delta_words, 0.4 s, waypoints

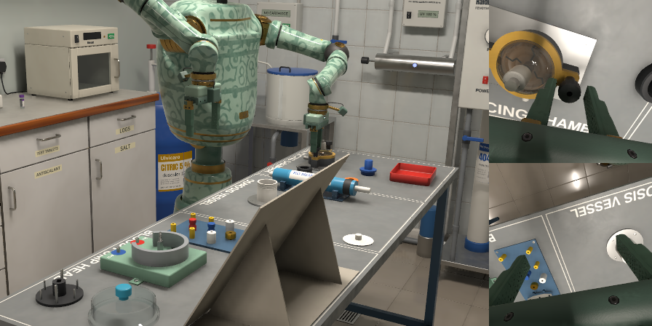R -105 377 1765, 0 100 0, 52 0 85, 110. L 259 526 2191, 0 100 0, -42 0 -91, 36. Base. Camera 601, 1 26 97, 100 -3 0

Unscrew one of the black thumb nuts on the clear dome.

R right 0 L right 0 cw 53
